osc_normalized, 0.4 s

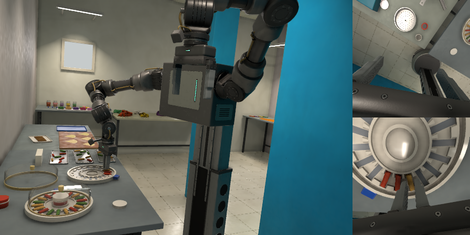R 334 -323 41, 0 0 -100, -1 -100 0, 15. L 489 404 486, 0 0 -100, 0 -100 0, 110. Base. Camera 1010 930 509, -67 -73 -13, -75 66 9

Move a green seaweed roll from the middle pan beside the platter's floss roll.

[0.001, -0.473, 0.097, 0.012, 0.000, 0.090, 0.64, 0.000, 0.000, 0.000, 0.000, 0.000, 0.000, -1.00, 0.000, 0.000, 0.000]
